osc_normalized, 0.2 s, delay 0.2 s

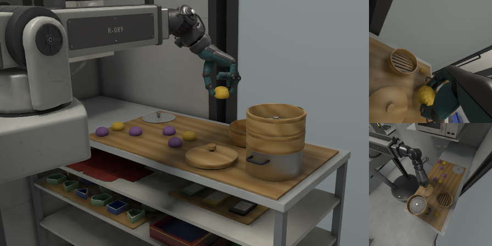R 625 79 226, -7 -19 -98, 95 -32 -1, 39, tips 15 18 122, 24 72 123, 6 73 123, -9 31 77, -18 32 69. Base. Camera -195 -826 523, 57 76 -31, 79 -61 -2

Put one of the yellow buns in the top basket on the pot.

[0.053, -0.272, 0.041, -0.002, -0.007, -0.070, 0.21, 0.000, 0.000, 0.000, 0.000, 0.000, 0.000, 0.000, 0.000, 0.000, 0.000, 0.000, 0.000, 0.000, 0.000, 0.000, 0.000, 0.000, 0.000]
